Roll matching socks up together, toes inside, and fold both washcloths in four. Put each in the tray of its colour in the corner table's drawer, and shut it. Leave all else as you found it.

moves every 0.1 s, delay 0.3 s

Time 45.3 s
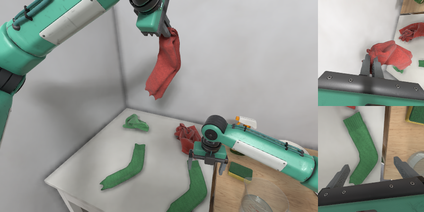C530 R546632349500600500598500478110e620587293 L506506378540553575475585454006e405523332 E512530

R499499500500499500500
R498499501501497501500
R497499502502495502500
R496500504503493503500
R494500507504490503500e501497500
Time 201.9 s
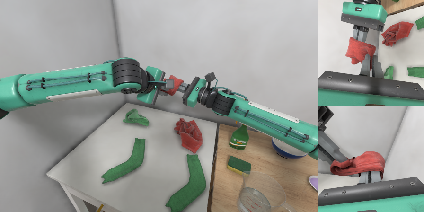C532 R512560394419489557556457571004e621572295 L506562380551555566467584457007e388544331 E512532

R500498499489499508500 L500499502
R501498498489499509500 L500499503
R501498498489498509500 L500499503
R501499499491498507500 L501499502500500500500
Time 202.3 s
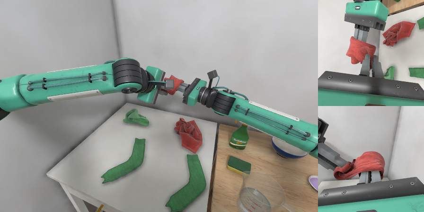C532 R512560394418489557557477579004e621570296 L507562381551554567467584457007e388545332 E512532

R500498499493499505500
hold
hold
hold
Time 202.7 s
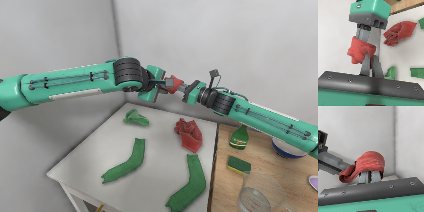C532 R512560394419488557558496582004e621571296 L507562383552554567467584458007e388545332 E512532

hold
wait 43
L499500499500499501540
L499500499500499501540
L500499499500500500540
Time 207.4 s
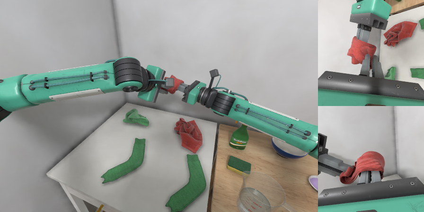C532 R512560394419488557557499582004e621571296 L507562383552553567467585458007e388545332 E512532

R500500498 L501499499500500500529
hold
hold
hold
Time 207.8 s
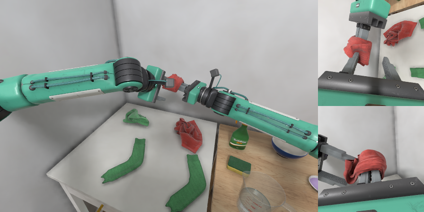C532 R512559394419488557557499582004e621570296 L507562383551554567467584457069e388545332 E512532

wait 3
R501499501498500501500
R502499503495500503500
R504499504493500504500
R505498505491499505500
R506498506490499506500
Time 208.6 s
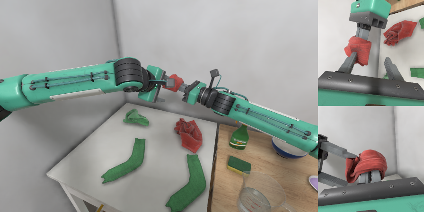C532 R512560395419488557557501582004e621570296 L507562383551554567467584457070e389545332 E512532

R506499507490500506500
R506498507490500506500
R507498507490500506500
R507498507490500506500
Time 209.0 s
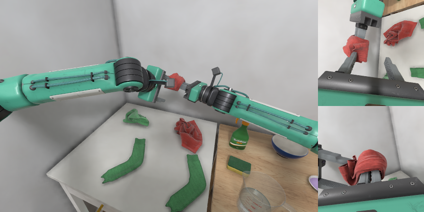C532 R514559397419489558556515581004e621567296 L507562383551554567467584457070e389545332 E512532

R506499507490500506500
R505499505491500505500
R503499503494500504500
R502498501
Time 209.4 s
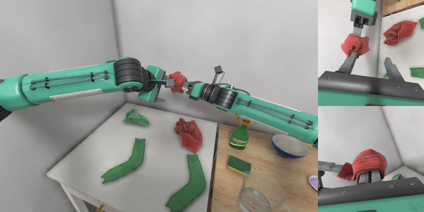C532 R517559401420491559554532578004e621563296 L507562383551554567467584457070e389545332 E512532

R501499499499500501500
hold
hold
R500499499
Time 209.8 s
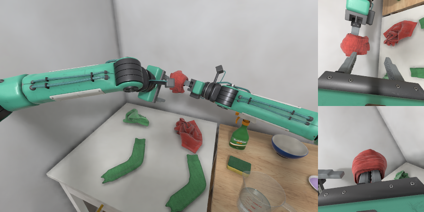C532 R518559403420491560552542575004e620561297 L507562383551554567467584457070e389545332 E512532

hold
hold
hold
hold
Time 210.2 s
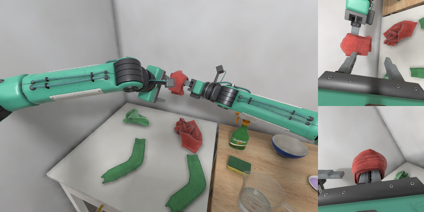C532 R518559403420491560551542575004e621561297 L507562383551554567467584457070e389545332 E512532

hold
hold
hold
hold
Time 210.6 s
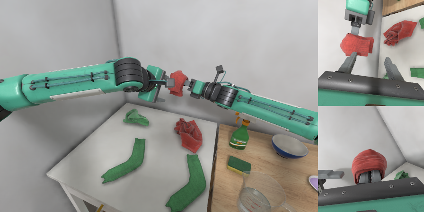C532 R518559403420491560551542575004e620561297 L507562383551554567467584457070e389545332 E512532

hold
hold
hold
hold
